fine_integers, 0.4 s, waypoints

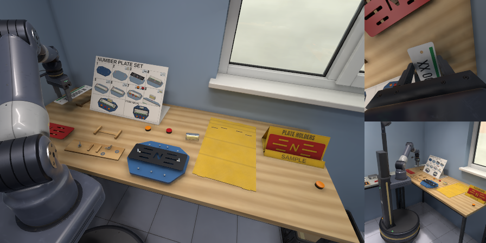R 555 380 900, 2 1 -100, 15 99 2, 61. Base. Camera -136 -410 1426, 78 17 -60, 25 -97 5
55457,37988,89962,2368,31115,222,6095,0,0,0

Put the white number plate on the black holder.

47278,31969,93404,-1103,30177,194,5147,-13,-13,-5
